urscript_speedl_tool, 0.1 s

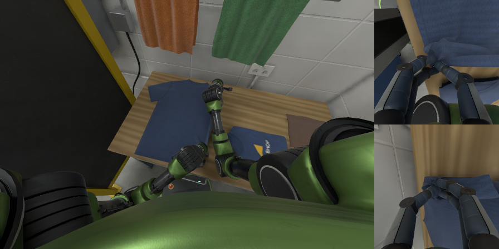R 217 632 586, 36 81 46, -16 54 -83, 0, tips 0 -5 145, 12 9 147, -12 9 146. L 81 680 144, 19 98 -11, 40 2 92, 0, tips 0 4 144, 12 -9 146, -12 1 143. Base. Head -8 62. Camera 1550, 0 88 47, 100 0 0

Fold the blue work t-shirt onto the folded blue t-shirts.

speedl(in_tool([0.000, 0.000, 0.000, 0.03, -0.01, 0.01]), a=5) # right
rq_move(255) # right
set_thumb([0.000, 0.000, 0.000]) # right
set_index([0.000, 0.000, 0.000]) # right
set_middle([0.000, 0.000, 0.000]) # right
speedl(in_tool([0.003, 0.004, 0.004, -0.01, -0.01, 0.02]), a=5) # left
rq_move(255) # left
set_thumb([0.000, 0.000, 0.000]) # left
set_index([0.000, 0.000, 0.000]) # left
set_middle([0.000, 0.000, 0.000]) # left
set_base([0.000, 0.000, 0.00])
set_head([0.00, 0.00])
